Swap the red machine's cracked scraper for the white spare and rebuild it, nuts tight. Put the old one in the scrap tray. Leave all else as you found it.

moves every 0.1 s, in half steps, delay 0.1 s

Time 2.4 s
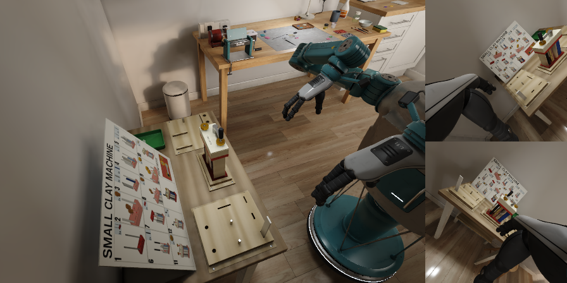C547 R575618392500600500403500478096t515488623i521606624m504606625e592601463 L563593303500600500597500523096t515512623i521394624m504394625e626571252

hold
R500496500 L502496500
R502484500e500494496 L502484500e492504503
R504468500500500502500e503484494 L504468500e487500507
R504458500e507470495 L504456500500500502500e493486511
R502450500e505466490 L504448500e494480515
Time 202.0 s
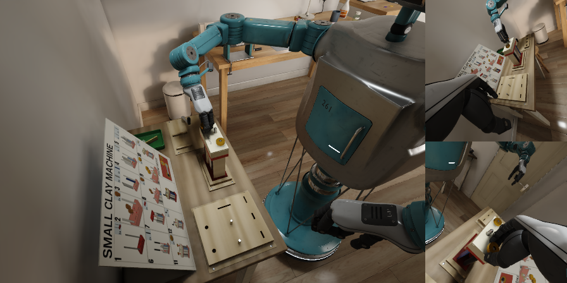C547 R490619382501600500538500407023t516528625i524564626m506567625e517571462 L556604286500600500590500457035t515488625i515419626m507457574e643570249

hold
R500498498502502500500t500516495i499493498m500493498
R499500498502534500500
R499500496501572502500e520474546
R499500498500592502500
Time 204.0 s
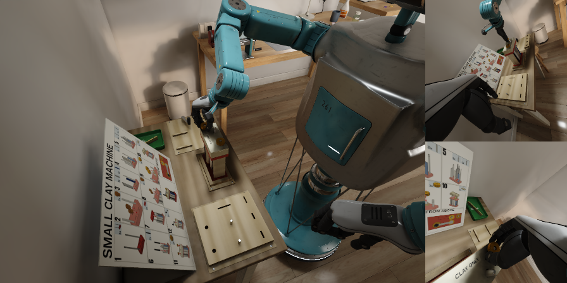C547 R490620381500600500441500581019t516530624i524563625m507566625e515552429 L556605285500600500590500457035t515488625i515419626m507457574e643570249

R501498502500588502500t500507498i499497499m500496498
R502498500500540500500t500500499i500501500m501500500e503504480
R502494500t500499500m500501500
R502492500t500499500i500502500m500502500
R502490500498470500500t500499500i500502500m500503500
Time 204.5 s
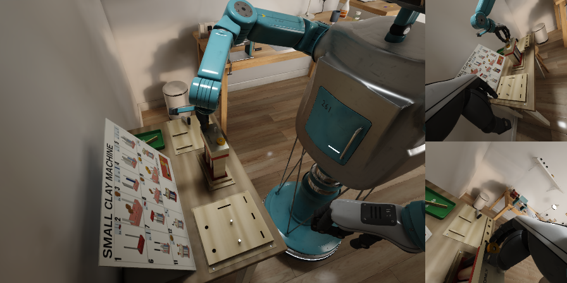C547 R490619381499600501499499600023t516527624i524564625m507567625e517552418 L556605286500600500590500456035t515488625i515419626m507457574e643571249

R500488500500422498500t500498500i500503500m500504500e509454531
R500488500500392498500t500493500i500508500m500506500e511444548
R502496500500382500500t500494500m500504500e503464573
R500502502500382500500
R498500501500382498500i499501500
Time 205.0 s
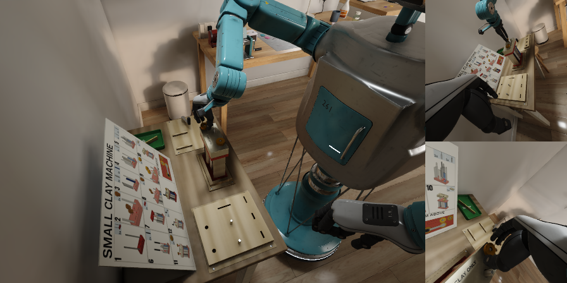C547 R490617381500600500435499576036t516522624i524572625m507573625e518543429 L556605285500600500590500457035t515488625i515419626m507457574e643570249

R500500500500382498500e508494605
R502500499500382498500t499500500m499500500
R502500500500384500500
R500500502498388500500e520524599
R500502502499398498500
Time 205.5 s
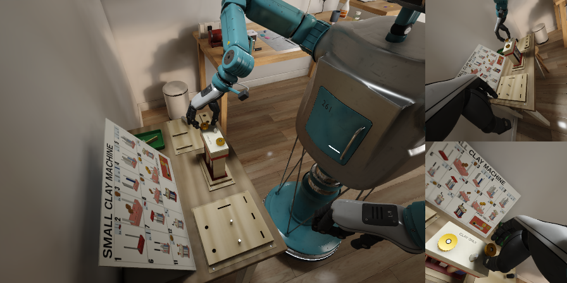C547 R490617381500600501406500467038t515520624i524573625m506573625e522545461 L556604286500600500590500457035t515488625i515419626m507457574e643570249

R498504500500412498500
R498508500500422500500
R496506499498426500500t500504500i500496500m500496500e500536527
R498506500498426500500t500505500i500495500m500495500e490562518
R498506500500426500500i500495500e487574511
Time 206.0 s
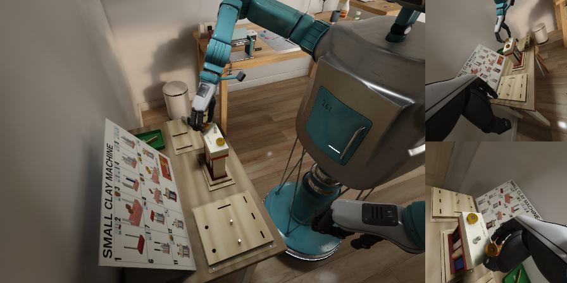C547 R490618381500600501450501413036t515521624i523572625m506572625e523551469 L556604285500600500590500457035t515488625i515419626m507457574e643570249

R500508502502426500500t500504500i500495500m500495500e482580496
R500506500502414500500t500503500i500495500m500495500e477580474
R500502500500400500500t500504500i500495500m500495500
R500500498498424500500t500499500i500495500m500495500
R500498498498466500500t500501500i500498500m500499500
